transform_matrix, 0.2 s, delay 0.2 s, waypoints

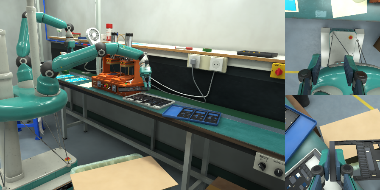R 460 -654 881, -42 -57 -71, -79 61 -3, 9. L 396 125 980, 0 0 -100, 0 -100 0, 40. Camera -586 -1552 1218, 72 64 -28, 67 -74 4
right matrix: -0.449 -0.791 -0.415 0.460 -0.547 0.611 -0.573 -0.654 0.707 -0.030 -0.707 0.881; gripper: 0.009
left matrix: 1.000 0.000 0.003 0.396 0.000 -1.000 -0.002 0.125 0.003 0.002 -1.000 0.980; gripper: 0.040

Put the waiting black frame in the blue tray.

right matrix: -0.240 -0.970 -0.021 0.521 -0.690 0.186 -0.700 -0.732 0.683 -0.154 -0.714 0.880; gripper: 0.000
left matrix: 1.000 0.000 0.000 0.396 0.000 -1.000 -0.003 0.125 0.000 0.003 -1.000 0.980
